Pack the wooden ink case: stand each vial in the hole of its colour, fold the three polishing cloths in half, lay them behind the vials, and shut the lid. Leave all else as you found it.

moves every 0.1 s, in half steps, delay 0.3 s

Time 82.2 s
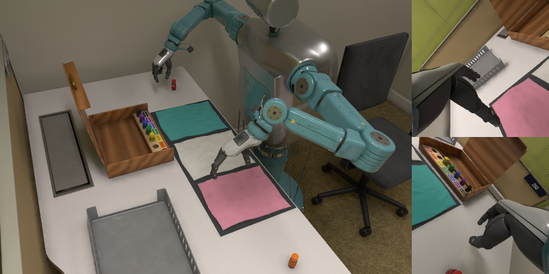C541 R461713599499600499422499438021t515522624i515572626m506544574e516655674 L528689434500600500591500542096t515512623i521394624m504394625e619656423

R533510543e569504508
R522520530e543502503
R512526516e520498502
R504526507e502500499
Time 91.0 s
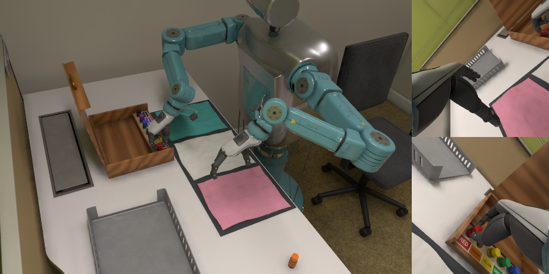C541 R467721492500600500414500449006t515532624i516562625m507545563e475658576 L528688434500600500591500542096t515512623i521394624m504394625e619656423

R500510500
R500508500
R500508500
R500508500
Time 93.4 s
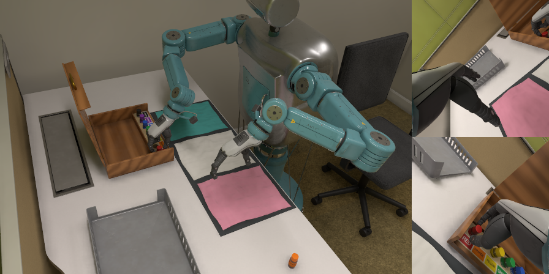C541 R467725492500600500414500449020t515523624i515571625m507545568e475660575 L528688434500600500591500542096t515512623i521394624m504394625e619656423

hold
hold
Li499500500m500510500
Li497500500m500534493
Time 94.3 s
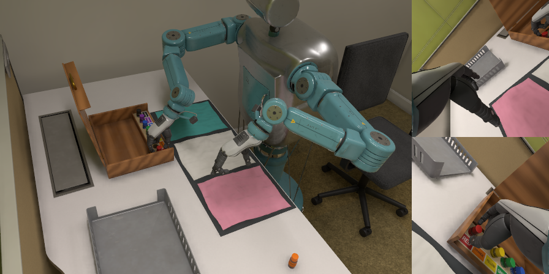C541 R467725492500600500414500449021t515522624i515572625m507544574e475660575 L528688434500600500591500542079t515512623i517395624m504442607e619656423

Lm500500495
hold
hold
R500484500 L507504492500498500500t500496501i500510502e503532503
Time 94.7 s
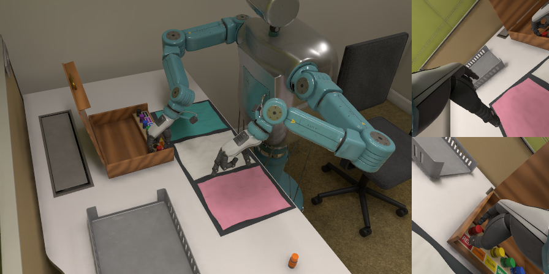C541 R467725492500600500414500449021t515522624i515572625m507544574e475660575 L528688434500600500591500542072t515512623i515395624m506457578e619656423

R500468500 L518506480500494500500t500490502i500515502e502564509
R499452502 L530512469500490500500t500489501i500515501e507586517
R500444506 L534514462500486500500t500487500i500511500
R496440526 L541518454500484500500t500490500i500511500
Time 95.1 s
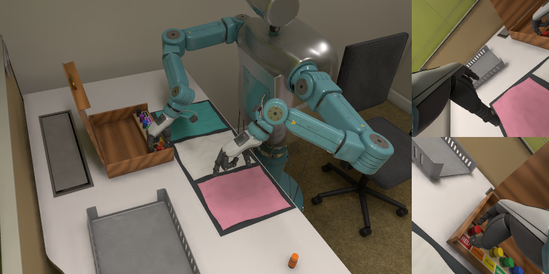C541 R467722492500600500414500449021t515522624i515572625m507544574e475659575 L529689433500600500590500543066t515510624i515401625m506456575e619658423

R495452553500498500500 L549520448498482499500t500489500i500511500
R490472576500496500500 L552520445498482499500t500488500i500511500
R489488586500496500500 L553520443499482498500t500490500i500505500
R489498591501496498500 L553522443499480498500t500490500i500505500
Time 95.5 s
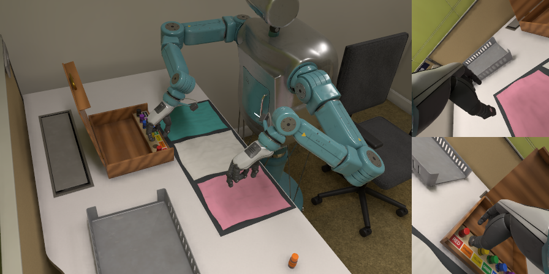C541 R466710498500600500414500449021t515522624i515572625m507544574e472652582 L538693423499600500585500553041t515493625i515419626m506456574e623680430

R489500591501496498500 L553522443498480499500t500500499i500505500
R489502591500496500500 L553520443500480500500t500491498i501515497m500500498
R489502591502496501500 L553520443500480500500t500498500i500501500m501500500
R487500590502496499500 L553522443499480498500t500500501i500498500m500500501
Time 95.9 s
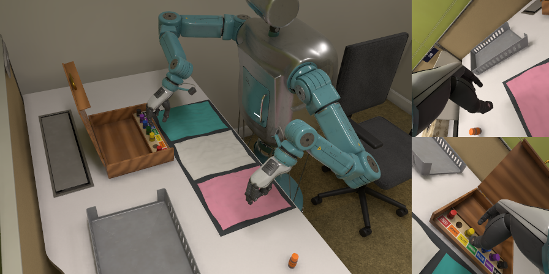C541 R464708514500600499416500446021t515522624i515572625m507544574e469650597 L548697412500600500577500563026t515482625i515426626m506456574e626688436

R487500592501496498500 L552522445499482498500t500500501i499494501m500500501
R489500591500496500500 L550522444500482500500
R489500591500496500500 L550524446498482499500
R489500584 L544532453498486499500
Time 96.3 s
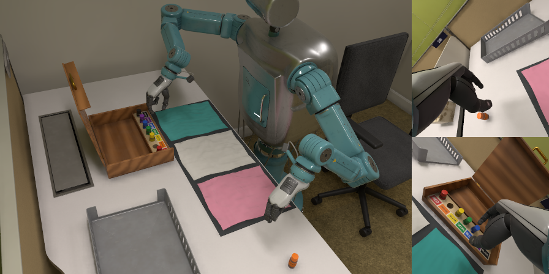C541 R462708533500600500417500444021t515522624i515572625m507544574e470650617 L560701400500600500567500574023t515481624i516430625m506457574e630693442

R491500579502496499500 L537540459498490499500
R492500569 L528544469500494500500
R492500560500498500500 L521544479
R493500550500498500500 L513540485
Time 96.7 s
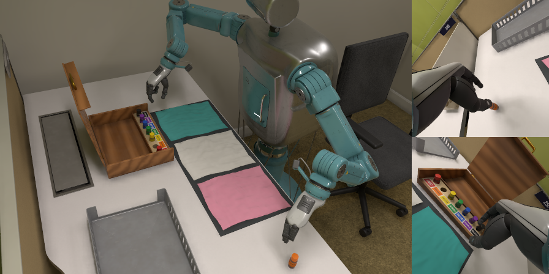C541 R459708552500600499419499442021t515522624i515572625m507544574e477651638 L570707389500600500559500581022t515479625i515428625m506457574e632696446

R494500542 L510534488
R495500532 L509526492
R497500524500498500500 L506518495
R498500514 L503510497
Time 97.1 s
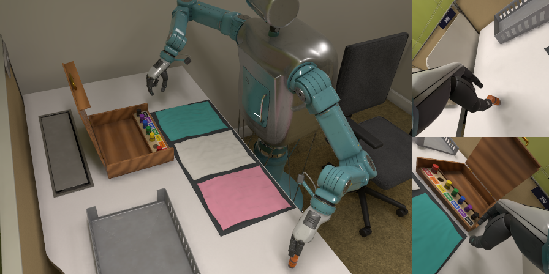C541 R458708565500600500420500440021t515522624i515572625m507544574e487651653 L574717384500600500557500582022t515479625i515428625m506457574e633700450

hold
hold
hold
L499508502t500497500i500502500
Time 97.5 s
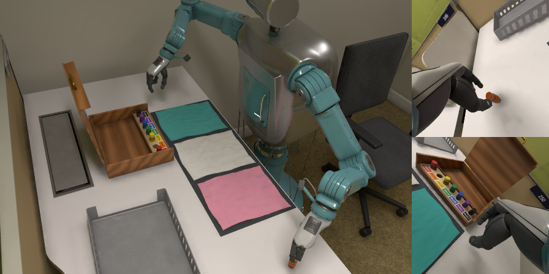C541 R457708569500600500421500439021t515522624i515572625m507544574e489652656 L575719383500600500557500582022t515479625i515428625m506457574e634701451

L499518502498498499500t500494499i500504499
L502522501t500498500i500502500
L500520500
L500520500
L500518500
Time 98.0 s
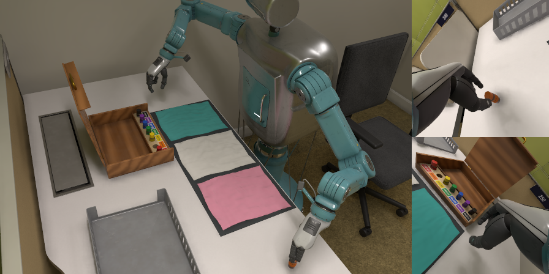C541 R457708569500600500421500439021t515522624i515572625m507544574e489652656 L575722384500600500557500582017t515475624i515431625m506457574e634702453

L500510500
hold
hold
Lt500497500i500503500
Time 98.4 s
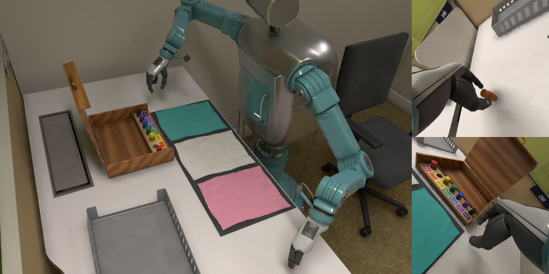C541 R457708569500600500421500439021t515522624i515572625m507544574e489652656 L575726384500600499557500582018t515476625i515430625m506457574e634703454

Lt500495500i500505500
Lt500495500i500505500
Lt500495500i500505500
Lt500495500i500505500
Li500506500
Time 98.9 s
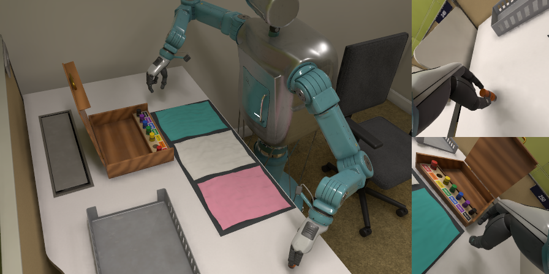C541 R457708569500600500421500439021t515522624i515572625m507544574e489652656 L575726384500600499557501582013t515473625i515433626m506457574e634703454

Li500504500
Lt500496499i501504499
Lt500492497i501507497m500500497
Lt500490497i501509497
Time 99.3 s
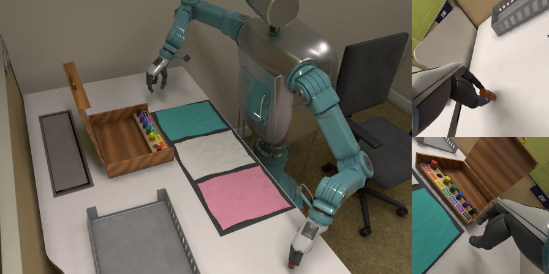C541 R457708569500600500421500439021t515522624i515572625m507544574e489652656 L575726384500600499557501582007t515469625i515438626m506457574e634703454

Lt500489497i501510497m500500497
Lm500500497
Lt501490497m500500497
Lm500500497
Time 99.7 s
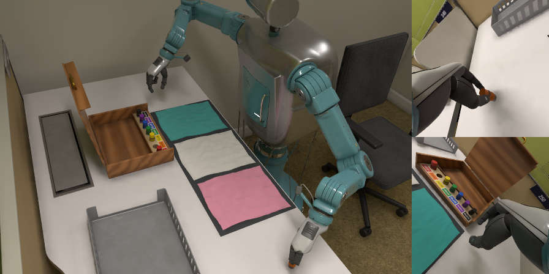C541 R457708569500600500421500439021t515522624i515572625m507544574e489652656 L575726384500600499557501582006t515468624i515439625m506456572e634703454

hold
L500498500t502489497i502511497m500500497
L500484500t501488497i502512496m500500497
L500466500m500500497
L495450503m500500497
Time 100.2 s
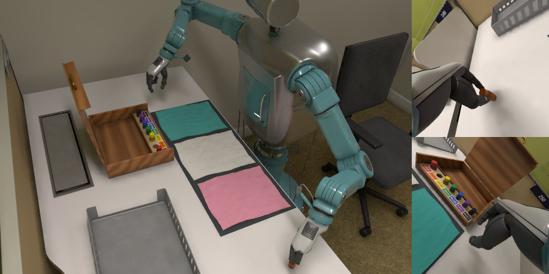C541 R457708569500600500421500439021t515522624i515572625m507544574e489652656 L575726384500600499557501582005t515468624i515439626m506456568e634703454

L486444511502502499500m500499498
L467452528501508498500t501487496m500499498
L447468545500512500500
L435482556502514501500e492490485
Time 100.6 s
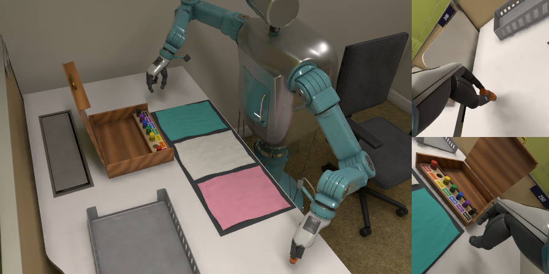C541 R457708569500600500421500439021t515522624i515572625m507544574e489652656 L574718384500600499557500582006t515468624i516439625m506456564e634701452

L430488558502514501500
L430492558500514500500
L431492556500514500500
L430492558502516501500
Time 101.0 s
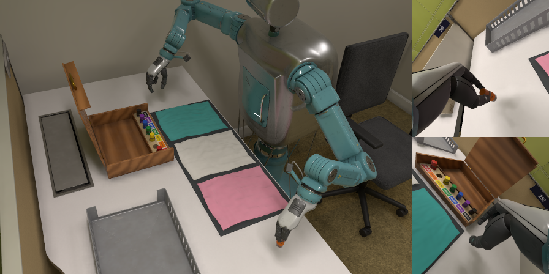C541 R457708569500600500421500439021t515522624i515572625m507544574e489651656 L561711395501600500564500576006t515468624i516439625m506455563e631697446

L430492558502516501500
L430490558501514502500
L431490556501514502500
L431490556500514500500
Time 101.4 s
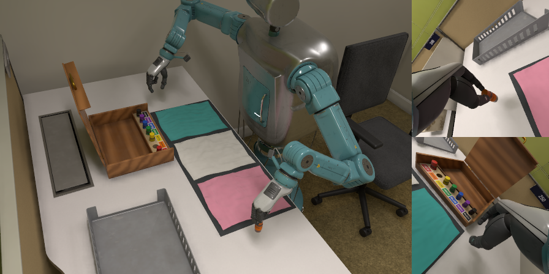C541 R457708569500600500421500439021t515522624i515572625m507544574e489651656 L548710406501600500571499570006t515468624i516439625m506455563e627696442

L430490558500514500500
L430492558501514502500
L432492559501514502500
L433492561502514501500
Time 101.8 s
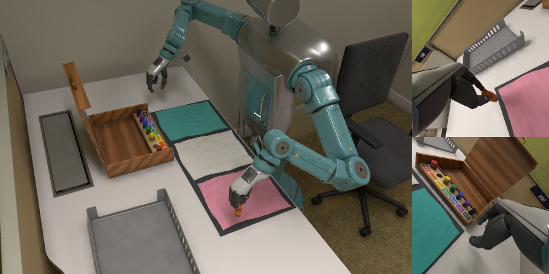C541 R457708569500600500421500439021t515522624i515572625m507544574e489651656 L533708418501600500578499562006t515468624i516439625m506455563e619692435

L435494564502512501500
L434494566502510501500
L436494566500510500500
L440496568499510502500
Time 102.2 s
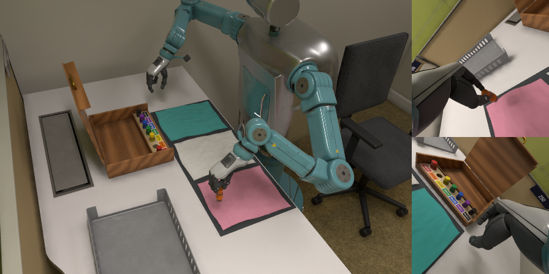C541 R457708569500600500421500439021t515522624i515572625m507544574e489651656 L519706431501600500584499554006t515468624i516439625m506455563e605691431

L441496570501508502500
L443496571502508501500
L443498571500506500500
L445498571500506500500
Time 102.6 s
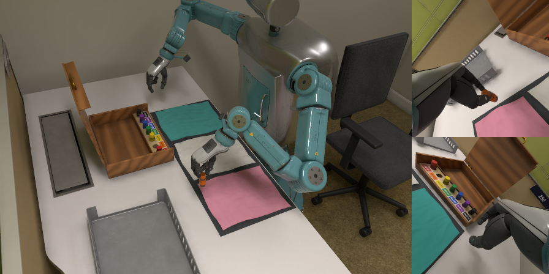C541 R457708569500600500421500439021t515522624i515572625m507544574e489651656 L504705447500600500588500548006t515468624i516439625m506455563e582696435

L445498573501506502500
L445498573501506502500
L445498571500506500500
L445498571500506500500
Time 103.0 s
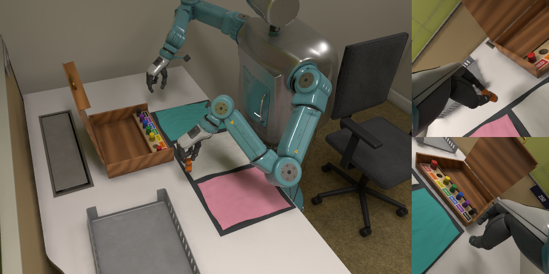C541 R457708569500600500421500439021t515522624i515572625m507544574e489651656 L494705461501600500590499544006t515468624i516439625m506455563e570697440

L445498571t502488496
L445498571499506502500
L445498573499506502500
L445498571500506500500e447466532
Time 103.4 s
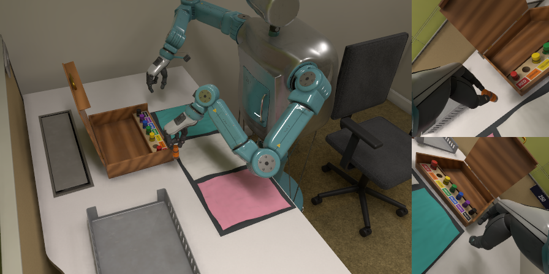C541 R457708569500600500421500439021t515522624i515572625m507544574e489651656 L482705476501600500591499541006t515468624i516439625m506455563e555697450

L446500569502506501500e448448514
L452506561e457448510
L461518553502504501500e467460511
L475532534e484478504
